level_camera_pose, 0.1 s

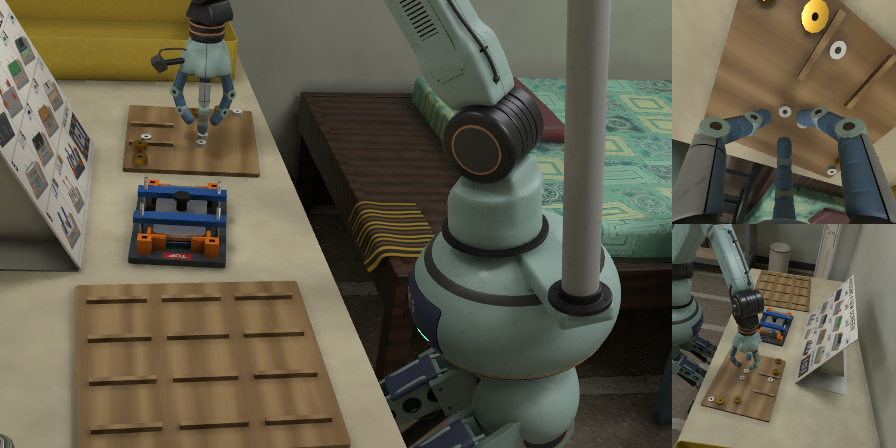R -151 777 1786, 0 100 0, -11 0 99, 33, tips 0 -25 147, 21 12 146, -21 12 147. Base. Camera 837, 5 47 88, 99 -11 0
R462694697500600500489500599033t500500500i500500500m500500500 B500500500

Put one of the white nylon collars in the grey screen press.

R462695697500600500489500599033
